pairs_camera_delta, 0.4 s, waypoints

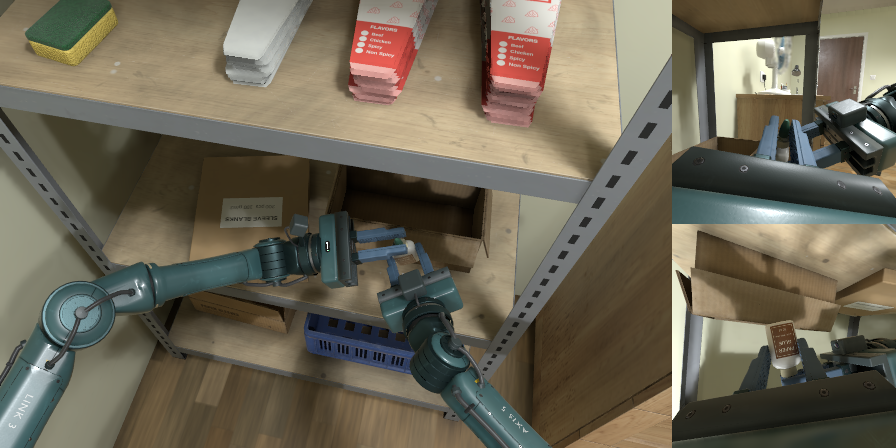R 112 53 870, -11 -61 79, -91 37 16, 38. L 96 27 838, 96 -15 -25, 5 93 -37, 16. Camera 922, -2 -54 -84

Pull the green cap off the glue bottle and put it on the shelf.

R: position x=+1 y=+0 z=+1 rotation rx=+0.2 ry=+0.0 rz=+0.1 grip=-10 | L: position x=+1 y=+0 z=+2 rotation rx=+0.0 ry=+0.0 rz=-0.1
